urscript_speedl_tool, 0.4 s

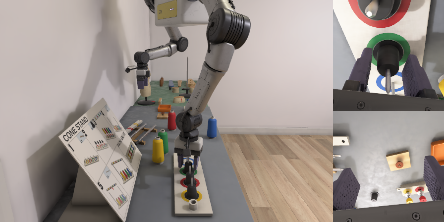R -152 286 1527, 0 100 0, 14 0 99, 94. L 77 454 827, 0 100 0, -95 0 32, 46. Base. Camera 497, 0 29 96, 100 1 0

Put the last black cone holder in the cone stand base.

speedl(in_tool([0.000, 0.000, 0.000, 0.00, 0.00, 0.00]), a=5) # right
rq_move(0) # right
speedl(in_tool([-0.029, 0.006, -0.108, 0.00, 0.00, 0.01]), a=5) # left
rq_move(104) # left
set_base([0.000, 0.000, 0.000])
